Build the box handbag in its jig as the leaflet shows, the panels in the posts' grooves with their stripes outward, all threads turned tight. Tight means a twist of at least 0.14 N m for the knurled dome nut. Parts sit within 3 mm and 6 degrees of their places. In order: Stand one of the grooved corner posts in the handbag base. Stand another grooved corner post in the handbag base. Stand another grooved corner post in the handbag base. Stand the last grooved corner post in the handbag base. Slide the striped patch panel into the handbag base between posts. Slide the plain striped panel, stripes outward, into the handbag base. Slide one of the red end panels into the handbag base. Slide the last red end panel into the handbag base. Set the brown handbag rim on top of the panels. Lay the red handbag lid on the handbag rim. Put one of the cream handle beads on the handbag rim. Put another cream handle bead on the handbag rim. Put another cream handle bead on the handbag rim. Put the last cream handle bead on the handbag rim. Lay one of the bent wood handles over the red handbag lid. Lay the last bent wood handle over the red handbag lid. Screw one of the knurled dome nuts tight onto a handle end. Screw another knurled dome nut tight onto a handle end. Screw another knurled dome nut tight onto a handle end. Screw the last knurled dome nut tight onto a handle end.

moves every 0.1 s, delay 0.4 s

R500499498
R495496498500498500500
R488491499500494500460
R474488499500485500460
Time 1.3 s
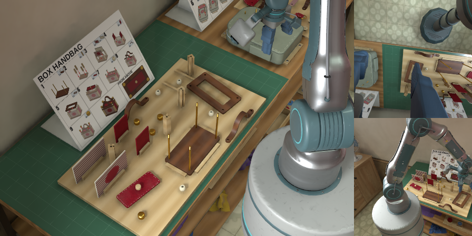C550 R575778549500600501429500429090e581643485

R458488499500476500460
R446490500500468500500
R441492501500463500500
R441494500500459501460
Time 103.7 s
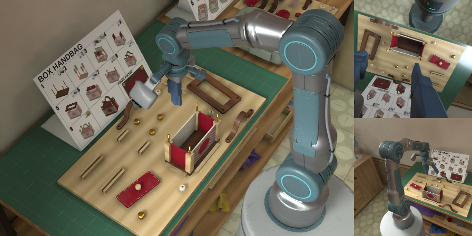C550 R500782496503600505441506419090e570678445

R496558496501500500500
R500555497
R501550499501500500500
R501538499
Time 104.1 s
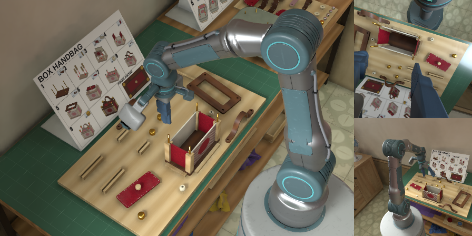C550 R494800491505600507442508419090e558682450

R501525500
R501513500
R501506500
R501502500
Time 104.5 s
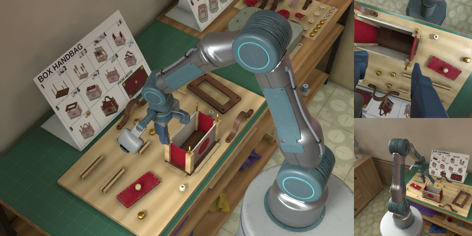C550 R493822490506600508442509419090e545688456

hold
hold
hold
hold
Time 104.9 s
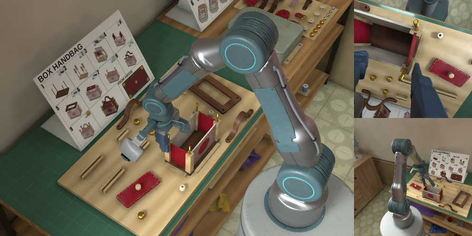C550 R493828490505600508441509419090e543689457

R502498501
R503498502
hold
R503499501
hold
R503499501
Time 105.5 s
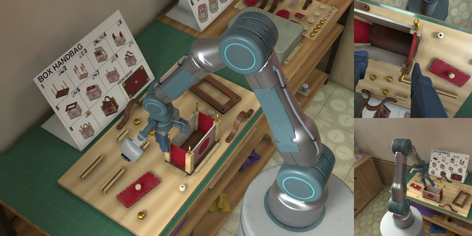C550 R494828490505600508442509419090e543689457

hold
R502499501
hold
hold
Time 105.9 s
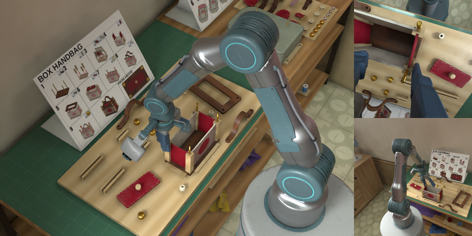C550 R494828491505600508442509419090e543689457

hold
hold
hold
R501494499
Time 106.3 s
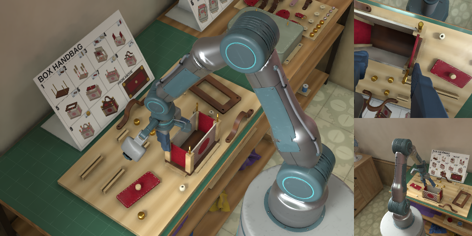C550 R494828491505600508442509419090e543689457

R500488498
R500482498
R501478498
R501469499
R501463500
R501466502
R504475505499500500500
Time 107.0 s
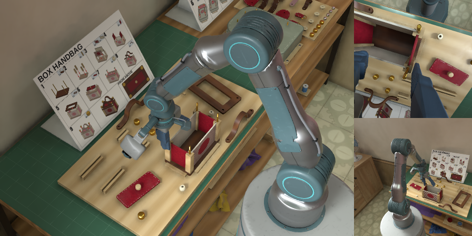C550 R494823490505600508442509419090e547687455

R509483515499501501500
R515487526498501502500
R522490537498501502500
R526491544498502502460
